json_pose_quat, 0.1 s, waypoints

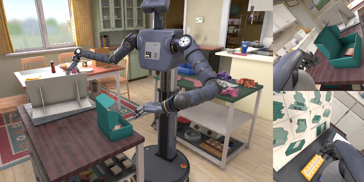R 315 -664 1012, -10 14 -98, 99 -11 -11, 72, tips 15 3 124, 21 90 126, 4 90 125, -13 91 122, -27 93 108. L 539 251 999, 11 -41 -91, -24 87 -42, 71, tips 15 -4 125, 21 -90 126, 4 -90 125, -12 -91 121, -27 -91 108. Base. Camera 1231 771 1468, -72 -60 -34, -63 78 -2
{"right": {"position": [0.315, -0.664, 1.012], "rotation": [0.086, -0.745, -0.661, -0.011], "gripper": 0.072, "thumb": [0.015, 0.003, 0.124], "index": [0.021, 0.090, 0.126], "middle": [0.004, 0.090, 0.125], "ring": [-0.013, 0.091, 0.122], "little": [-0.027, 0.093, 0.108]}, "left": {"position": [0.539, 0.251, 0.999], "rotation": [0.027, -0.128, 0.968, -0.216], "gripper": 0.071, "thumb": [0.015, -0.004, 0.125], "index": [0.021, -0.090, 0.126], "middle": [0.004, -0.090, 0.125], "ring": [-0.012, -0.091, 0.121], "little": [-0.027, -0.091, 0.108]}, "base": [0.000, 0.000, 0.000]}

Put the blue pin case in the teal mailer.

{"right": {"position": [0.307, -0.724, 0.966], "rotation": [0.035, -0.776, -0.630, -0.002]}, "left": {"rotation": [0.029, -0.126, 0.968, -0.213], "gripper": 0.072, "thumb": [0.015, -0.004, 0.124], "middle": [0.004, -0.091, 0.125], "ring": [-0.012, -0.091, 0.122], "little": [-0.028, -0.091, 0.108]}}
